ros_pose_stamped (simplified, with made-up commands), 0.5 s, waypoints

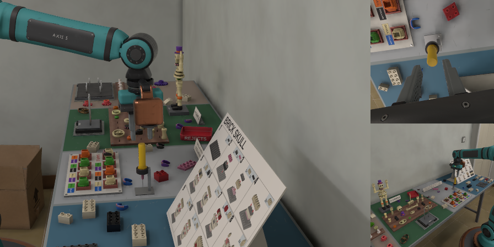R 572 -97 168, 0 0 -100, 99 17 0, 34. Base. Camera 591 -1406 641, 7 94 -32, 100 -7 0
pose: {position: {x: 0.5721, y: -0.0972, z: 0.1683}, orientation: {x: 0.644, y: 0.765, z: -0.001, w: 0.001}}
gripper: {position: 0.0339}
base: {forward: 0.0000, left: 0.0000, turn_left: 0.000}

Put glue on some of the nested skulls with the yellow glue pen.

pose: {position: {x: 0.5722, y: -0.0956, z: 0.0894}, orientation: {x: 0.641, y: 0.768, z: -0.001, w: 0.001}}
base: {forward: -0.0001, left: -0.0002, turn_left: 0.000}
